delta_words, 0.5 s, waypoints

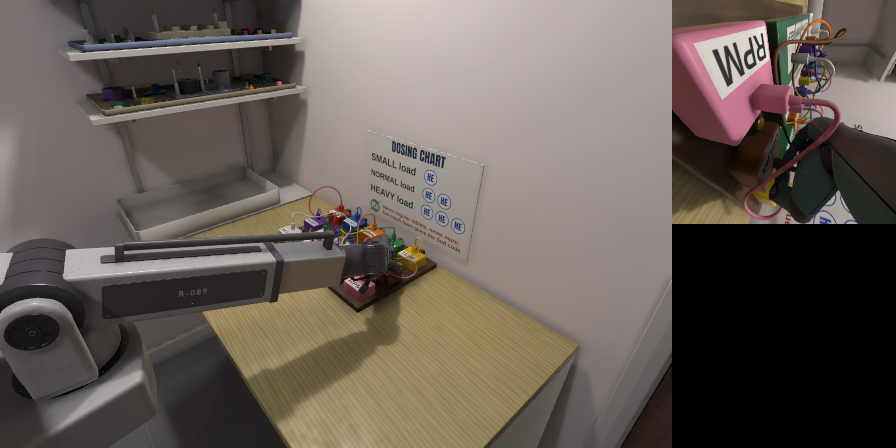R 151 630 886, 70 61 38, -46 -3 89, 0, tips 18 35 104, 20 56 101, 7 34 82, -9 31 75, -17 32 66. Base. Camera 693, -1 49 87, 100 3 0

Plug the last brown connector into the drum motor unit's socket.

R down 10 tipaway 0t505532473i507475475m500498493r500498493l501499493 B500500500
